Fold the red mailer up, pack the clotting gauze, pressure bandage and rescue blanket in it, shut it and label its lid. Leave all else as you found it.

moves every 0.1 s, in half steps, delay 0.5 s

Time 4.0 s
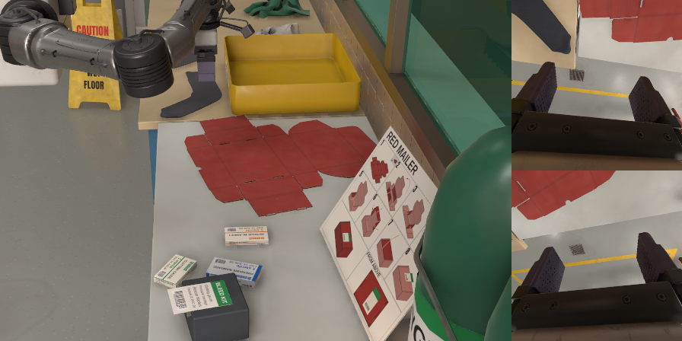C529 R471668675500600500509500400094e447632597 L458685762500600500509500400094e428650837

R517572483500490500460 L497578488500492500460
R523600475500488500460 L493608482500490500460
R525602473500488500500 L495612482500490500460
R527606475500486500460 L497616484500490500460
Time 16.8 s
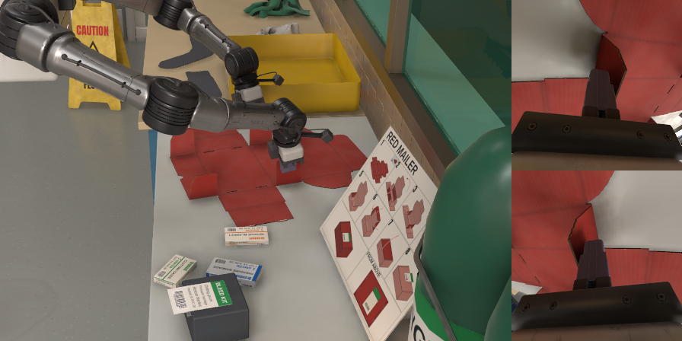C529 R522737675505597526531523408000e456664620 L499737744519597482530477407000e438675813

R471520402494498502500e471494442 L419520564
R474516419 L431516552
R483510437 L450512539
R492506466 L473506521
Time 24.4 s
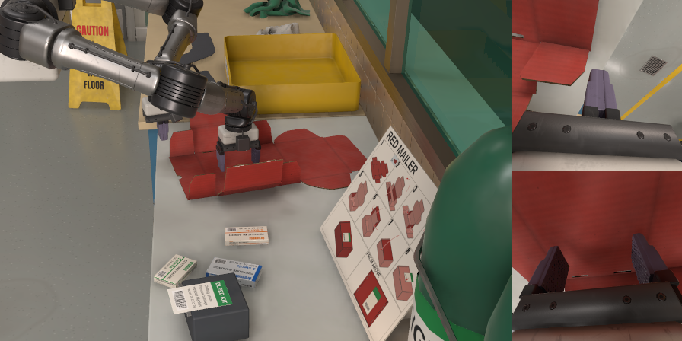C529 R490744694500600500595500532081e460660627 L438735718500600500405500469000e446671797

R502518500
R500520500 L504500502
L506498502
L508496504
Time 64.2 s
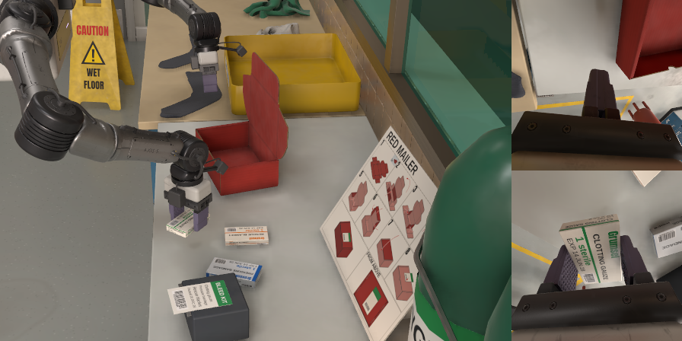C529 R465734618500600500582500443054e412654570 L469716752510595471511470405000e423667836

R523468605500532500500
R523474605502534500500
R522484607502530500500
R524492607500526500500
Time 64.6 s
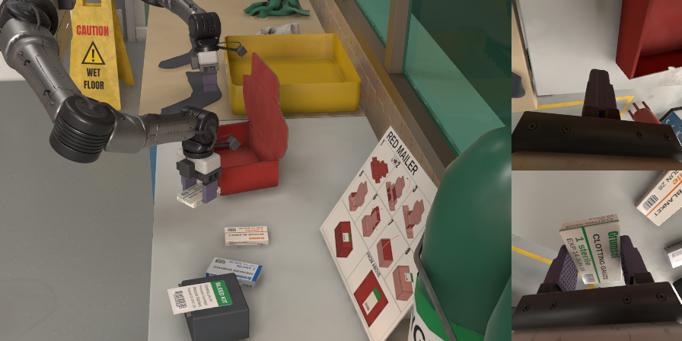C529 R470728640500600500572500431054e425658579 L469716752510595471511470405000e423667836

R524500609500522500500e565518590
R524506609500518500500e557522591
R524512609500516500500e551522595
R522516609500514500500
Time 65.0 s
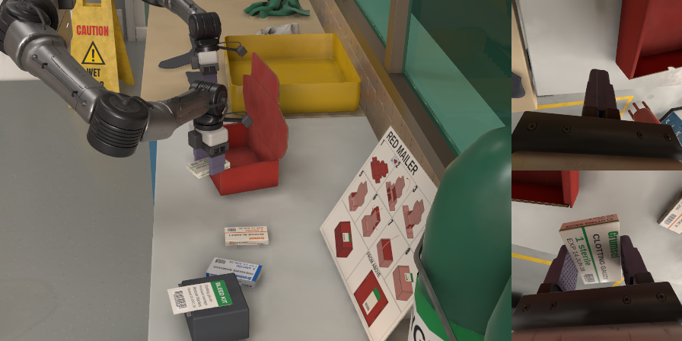C529 R474722662500600500555500416054e439662592 L469716752510595471511470405000e423667836

R522520609502510498500
R523526603502508498500
R520544585500508500500
R515564563
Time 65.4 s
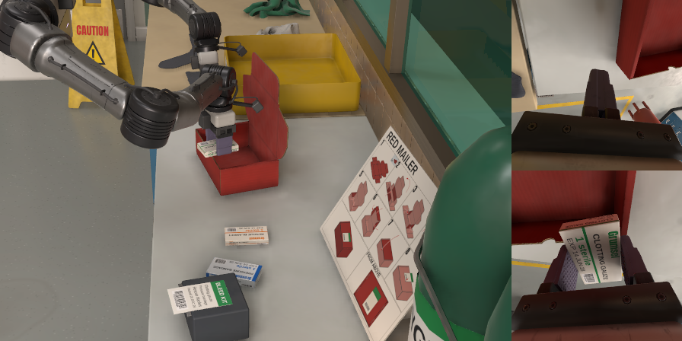C529 R479723684500600500542500409054e451667611 L469716752510595471511470405000e423667836

R506584534500502500500
R501590510e489538527
R498580498e487530513
R500556496500500498509
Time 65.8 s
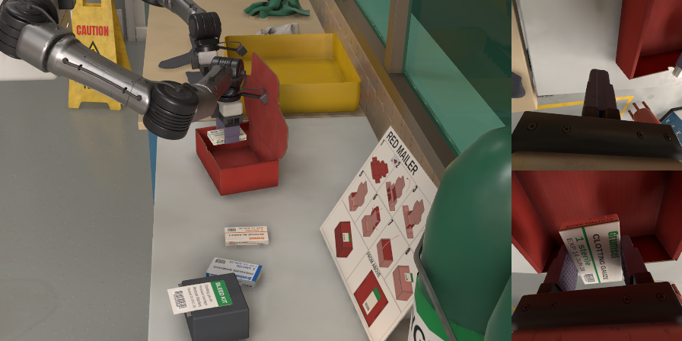C529 R484727706500600500535500406054e457672631 L469716752510595471511470405000e423667836

R500528498
hold
hold
hold
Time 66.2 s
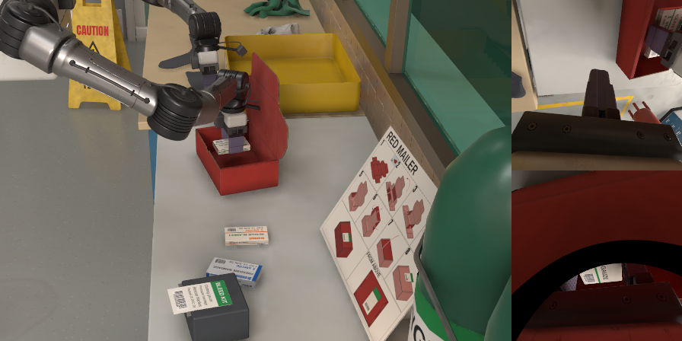C529 R485744712500600500533500406054e455680639 L469716752510595471511470405000e423667836

hold
hold
R500460500500500500506
R500420498500500500518
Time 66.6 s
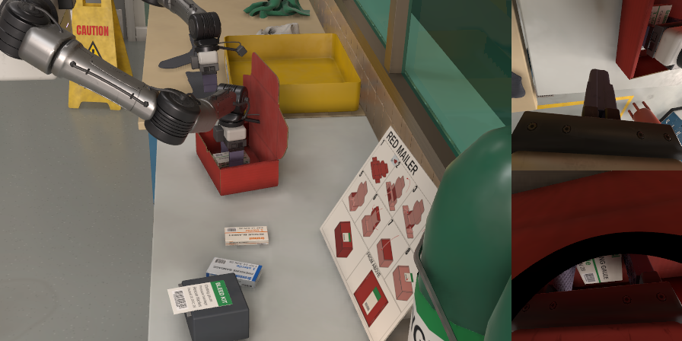C529 R485749712500600500533500406063e454681639 L469716752510595471511470405000e423667836

R503394490
R501400474500504500500
R495424440500506500500e501456434
R491456405500508502500
R490478381500510502500
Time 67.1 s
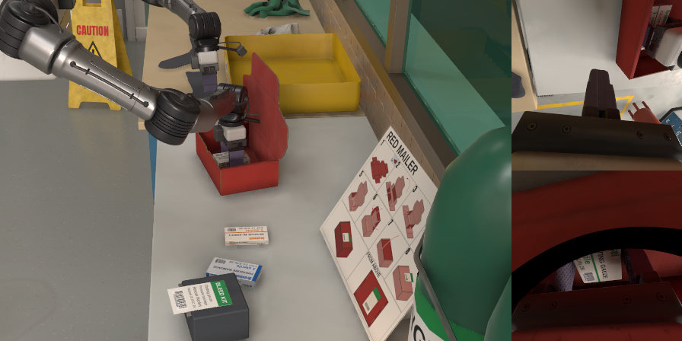C529 R484744712500600500533500406063e456678637 L469716752510595471511470405000e423667836

R490484379500510500500
R490488381500508500500
R490490383500508500500
R490492379500510502500e445472407
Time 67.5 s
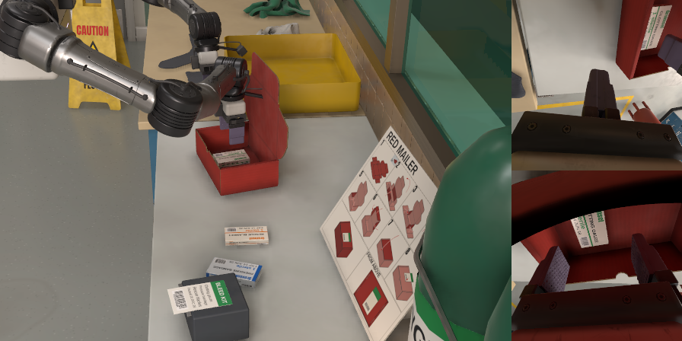C529 R484726704501600500530500405081e456670624 L469716752510595471511470405000e423667836

R490494379500510502500
R492496379500512500500
R492500381500512500500
R492504381500514500500
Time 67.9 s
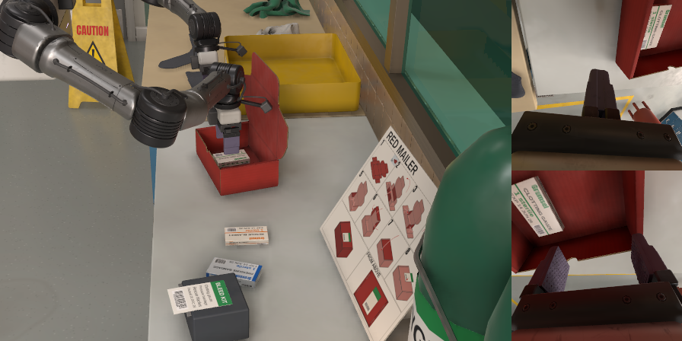C529 R483723680501600500524500403081e446667603 L469716752510595471511470405000e423667836

R492506381500516500500
R492512379498520500500
R494514380498522500500e440472455
R494516382500524500500
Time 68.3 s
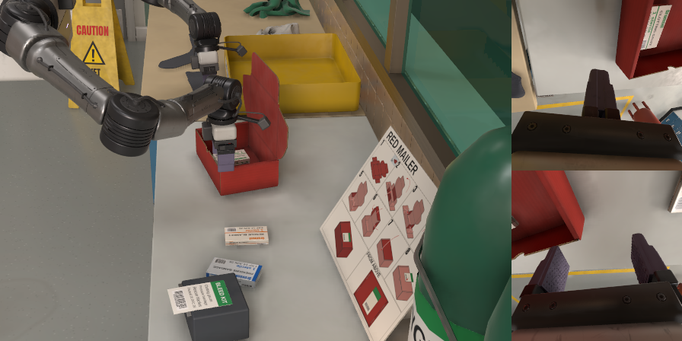C529 R481722655501600501517500401081e433661586 L469716752510595471511470405000e423667836

R494514382500526500500
R494514382500526500500
R494510384500526500500
R494508388500524500500
